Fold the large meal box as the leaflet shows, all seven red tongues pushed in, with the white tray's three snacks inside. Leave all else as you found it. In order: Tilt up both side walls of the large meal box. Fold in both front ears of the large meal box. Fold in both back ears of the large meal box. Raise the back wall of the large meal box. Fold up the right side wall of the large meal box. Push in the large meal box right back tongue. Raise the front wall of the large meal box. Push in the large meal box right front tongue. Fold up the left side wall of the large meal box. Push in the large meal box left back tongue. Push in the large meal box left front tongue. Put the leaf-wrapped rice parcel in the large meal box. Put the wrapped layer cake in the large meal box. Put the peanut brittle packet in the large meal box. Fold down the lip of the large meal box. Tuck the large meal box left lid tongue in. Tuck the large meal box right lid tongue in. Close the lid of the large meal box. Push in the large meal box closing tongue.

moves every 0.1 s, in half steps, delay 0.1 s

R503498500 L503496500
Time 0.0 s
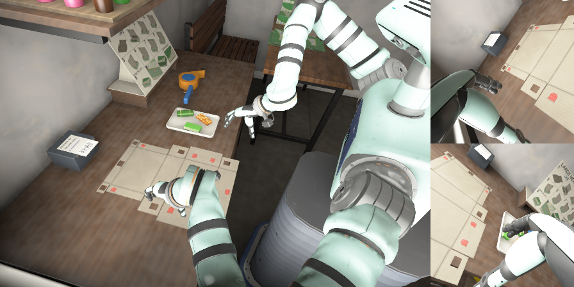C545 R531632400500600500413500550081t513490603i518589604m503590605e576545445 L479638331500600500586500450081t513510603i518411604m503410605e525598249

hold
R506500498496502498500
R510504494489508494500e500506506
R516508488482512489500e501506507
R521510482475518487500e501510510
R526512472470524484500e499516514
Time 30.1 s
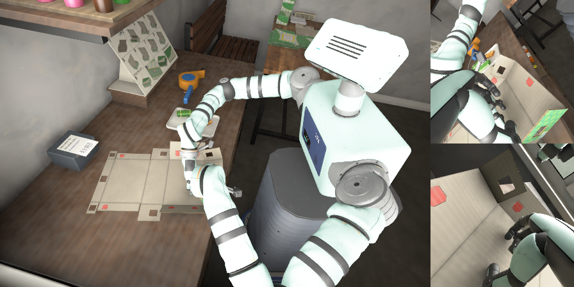C545 R492678374500600500502500400029t513511590i513568592m505536562e523629463 L504653357500600507502507400028t512489591i513433592m505463563e541628272

R447430543497500500500i500499500 L421506452
R431446557t499500500 L413512467
R424460568497500500500 L406516483
R424470571497500500500 L405518494
R426484577497500500500 L405518497
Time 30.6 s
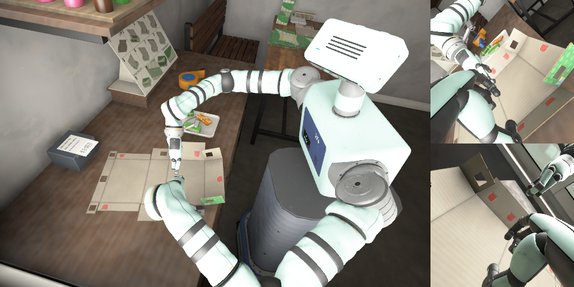C545 R475663389500600497502497400029t513511590i513568592m505536562e522622466 L479656347501600508502508400028t513489591i513433592m505463563e534629281

R430498581496500501500 L407520496
R436514582 L425538493
R445528577498500501500 L447556490
R466552558498500501500 L468568488
R487566537498502501500 L487570488
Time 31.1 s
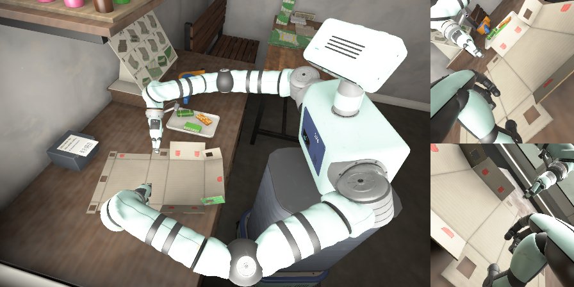C545 R457667410500600493502493400029t513511590i513568592m505536562e521624463 L458668345501600508502508400028t513489591i513433592m505463563e525629298

R499544517 L499544493
R504514505
L506498500
hold
hold
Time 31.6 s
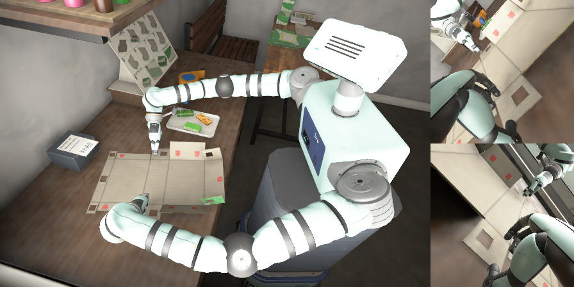C545 R456676413500600493502493400029t513511590i513568592m505536562e522627462 L457676343500600507502507400028t513489591i513433592m505463563e526632299

hold
R502506499 L501506502
R503514497 L503514503
R505514496 L504514505500502500500
R503508495 L504508505
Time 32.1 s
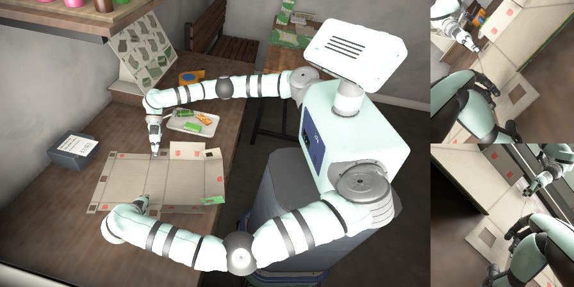C545 R456679413500600493502493400029t513511590i513568592m505536562e522629461 L457679344500600507501507400028t513489591i513433592m505463563e525633301

R505502493 L504502507
R503498492 L502500509
R502498490 L504500510
R502498490 L504500510
Rt500501500
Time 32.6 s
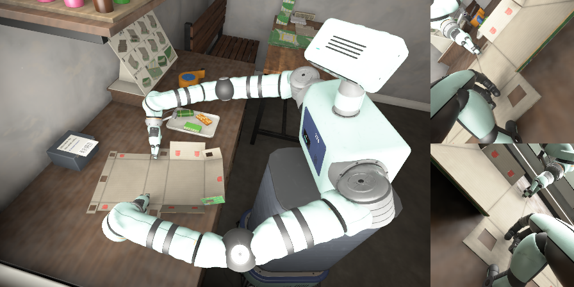C545 R456679411500600493501493400030t513509591i513568592m505536562e522629459 L457679345500600506501506400030t513490591i513433592m505463563e525633302

R503496495497500500500 L502498506503500500500
R503490497492500499500 L503492503508500501500
R504484499484500500500t500503499 L504486502516500500500t500498499
R504478499479500500500 L504480502521500500500
R504476499479500500500t500504498 L504476502523500502500
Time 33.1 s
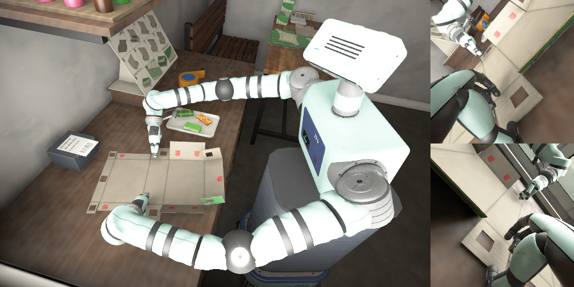C545 R456677411500599484501484401030t514509591i513568592m505536562e523630461 L457677346500599516501516401030t514491591i513433592m505463563e526634301

R506478498486500499500 L505476503514500501500t499497499
R506480495 L505480506
R505478490t499503499e495486494 L502478509t499496499
R504476489e493484492 L502476511
R504476486e492490491 L503474513t499497499
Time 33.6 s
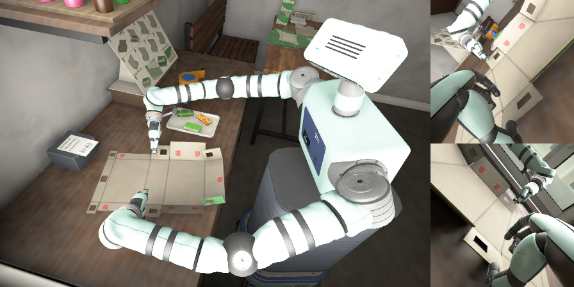C545 R456671410500597478501478403027t513512590i513568592m505536562e523628463 L457672347500598522501522402028t513489591i513433592m505463563e526632300

R504480486t499501500 L505478515
R503486492t499500500 L504486510t500499499
hold
Rt500499500
hold
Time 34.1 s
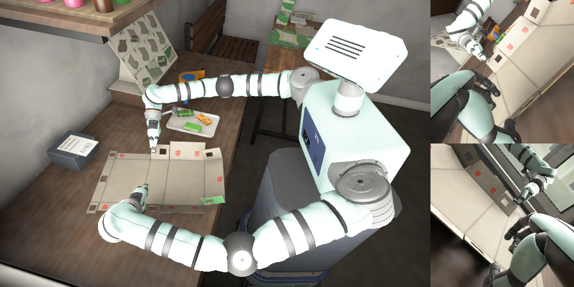C545 R456669408500597478501478403027t512512590i513568592m505536562e522627463 L457669348500598522501522402027t513487590i513433592m505463563e526632300

R503496497 L503496503t500501500
R504488489503500500500 L503486513498500501500
R504478478506500500500t500499500 L502478524496500501500
R504476465506500500500 L503476534494498500500t500501500
R503478458506500500500 L503478543494500500500
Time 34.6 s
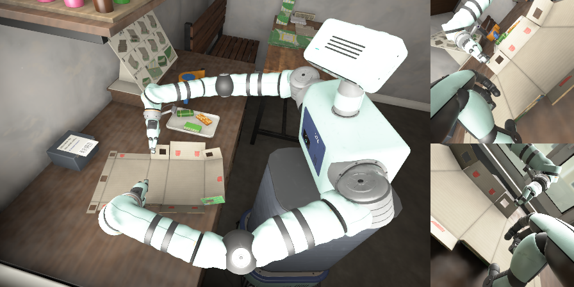C545 R456665403500598481501481402028t513511590i513568592m505536562e521625461 L457665353499598519502519402028t513488590i513433592m505463563e525630301

R505486454 L502486548
R505494454496500501500 L501494547504500499500t501501500
R503508466483500502500 L499508533517498501500
R500522482473500499500 L500522518525500502500
R501530489477500498500 L502530511523500502500
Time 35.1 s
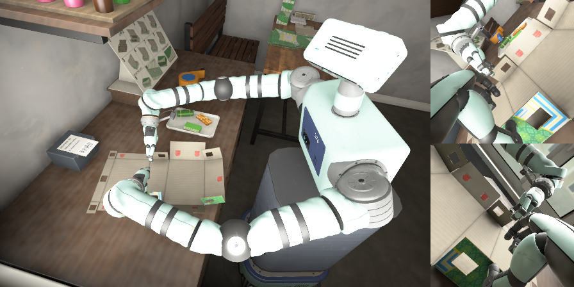C545 R456667393501596472501472404029t513511590i513568592m505536562e520628455 L456667363500596528501528404029t513489590i513433592m505463563e524632307

R502530490487500500500 L502530509514500501500
R503528492 L504528510
R505524490 L505524509t499500500
R505520490t501500500 L505520509
R505518490 L505516509
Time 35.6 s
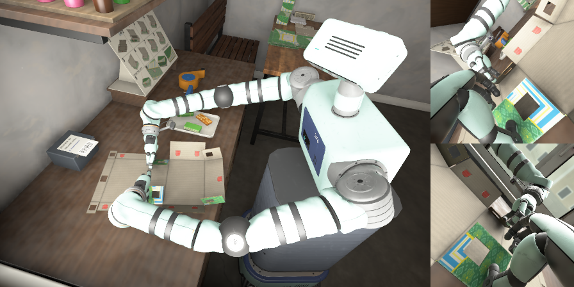C545 R456675390501594466502466406029t513511590i513568592m505536562e521633450 L456675366500594534501534406029t513489590i513433592m505463563e524636312

R505510496500500500500 L504510507
R504498499 L504498502
R505484496 L504486505
R503468495 L502468506
R505452496 L504452505
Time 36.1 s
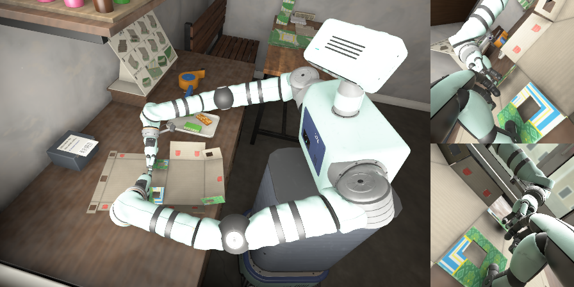C545 R456673389501594466502466406028t513511590i513568592m505536562e521632450 L456673368500594534501534406029t512489590i513433592m505463563e524635312

R506442500t499500500e494474511 L506442500
R506432510e493468517 L505432488
R506428519499502498500e497470524 L504430478500500500500
R516454510502514493500 L502458472489500499500
R529486494504526486500 L499490472476500500500e487464498
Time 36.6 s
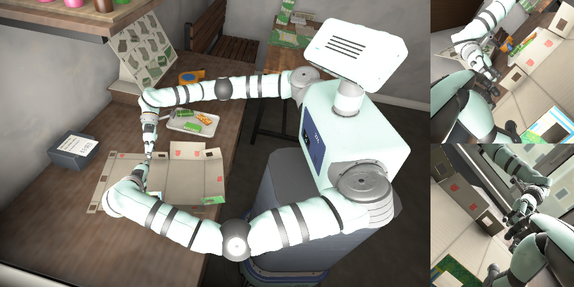C545 R457658391501594467496467406028t513511590i513568592m505536562e521626459 L456659363499595530501530405029t512489590i513433592m505463563e523630306

R535500486504530483500 L496504471470500499500
R537500484503530485500 L498506470469500498500
R537502484503530485500 L499506472470500499500
R535500486504528486500 L499506472472500501500
R523498490502518490500 L501502483482500500500
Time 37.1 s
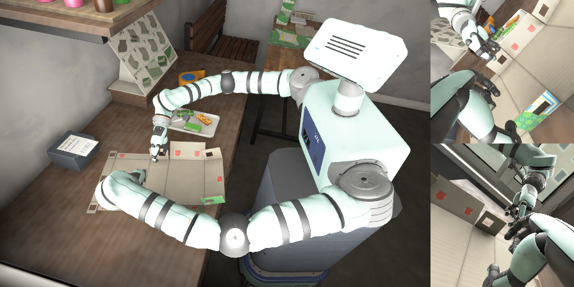C545 R466659387506595470465474410028t513511590i513568592m505536562e525625470 L454661355500600503501503400029t512489590i513433592m505463563e521623307

L503498495
hold
hold
hold
hold
R504496499 L506496500
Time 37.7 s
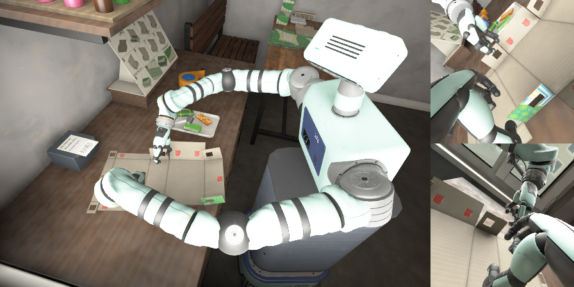C545 R467659386507595470462474411028t513511590i513568592m505536562e525625471 L454661354500600500501500400029t512489590i513433592m505463563e521622307

hold
hold
hold
R517508496503514495500t500495503i500505503 L506514498t501495500i500505500
R532518488505526488500t500491509i500511510 L506528498
R537522484505530485500t500488513i500516513 L506528498i500505500
